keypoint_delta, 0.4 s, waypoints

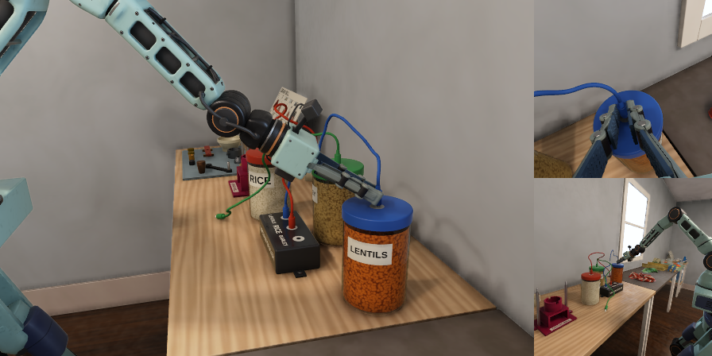R 169 268 705, 85 53 -3, -5 2 -100, 14. Base. Camera 487, -1 32 95, 100 4 0

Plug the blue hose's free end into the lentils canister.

R501523500492512487494512515 B500500500
